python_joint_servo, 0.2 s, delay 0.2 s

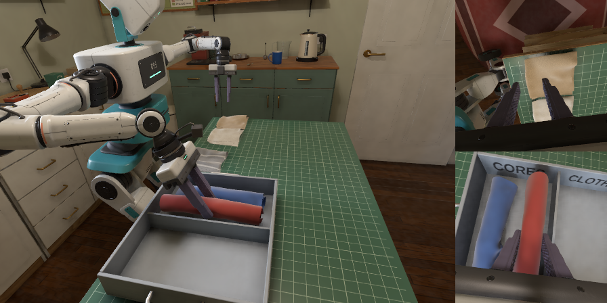R joints 75 93 -80 121 -107 63 36, 440 -434 65, 45 -2 -89, -6 -100 0, 41. L joints 108 79 -100 125 105 -86 -47, 345 287 110, -1 -20 -98, 100 -6 0, 45. Torso joints 295. Base. Camera 589 -904 508, -17 85 -50, 98 17 -5
right.servo_j([1.307, 1.630, -1.399, 2.119, -1.867, 1.096, 0.624])
right.gripper.move(0.041)
left.servo_j([1.880, 1.376, -1.749, 2.186, 1.840, -1.499, -0.824])
left.gripper.move(0.045)
torso.move(0.295)
base.move(0.000, 0.000, 0.000)

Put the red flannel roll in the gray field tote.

right.servo_j([1.262, 1.615, -1.433, 2.122, -1.933, 1.035, 0.669])
right.gripper.move(0.036)
left.servo_j([1.880, 1.377, -1.749, 2.186, 1.839, -1.499, -0.824])
